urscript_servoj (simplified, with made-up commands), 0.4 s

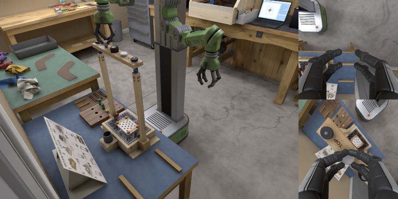R joints -43 85 13 14 54 -148 -40, 559 205 1283, 6 -9 -99, -76 64 -11, 0, tips 19 -6 143, 18 7 143, -18 14 145, -18 -17 146. L joints 70 -3 79 36 59 -146 -101, 241 632 1064, 0 0 -100, 0 100 0, 30, tips 18 23 147, 18 -23 147, -18 -23 147, -18 23 146. Torso joints 823. Base. Camera 1055 1155 1663, -50 -63 -60, -75 65 -6
right: servoj([-0.7433, 1.4779, 0.2339, 0.2462, 0.9355, -2.5901, -0.6894])
right: rq_move(255)
right: set_thumb([0.019, -0.006, 0.143])
right: set_index([0.018, 0.007, 0.143])
right: set_middle([-0.018, 0.014, 0.145])
right: set_ring([-0.018, -0.017, 0.146])
left: servoj([1.2163, -0.0511, 1.3804, 0.6269, 1.0216, -2.5512, -1.7623])
left: rq_move(195)
left: set_thumb([0.018, 0.023, 0.147])
left: set_index([0.018, -0.023, 0.147])
left: set_middle([-0.018, -0.023, 0.147])
left: set_ring([-0.018, 0.023, 0.146])
set_torso([0.823])
set_base([0.000, 0.000, 0.0000])

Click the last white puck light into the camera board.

right: servoj([-0.7417, 1.4417, 0.2553, 0.2584, 0.9311, -2.5844, -0.6954])
right: set_thumb([0.018, -0.001, 0.140])
right: set_index([0.018, -0.005, 0.137])
right: set_middle([-0.018, -0.004, 0.137])
right: set_ring([-0.018, 0.004, 0.137])
left: servoj([1.2155, -0.0498, 1.3790, 0.6263, 1.0208, -2.5506, -1.7620])
left: rq_move(196)
left: set_thumb([0.018, 0.022, 0.147])
left: set_index([0.018, -0.022, 0.147])
set_base([0.000, 0.000, 0.0001])
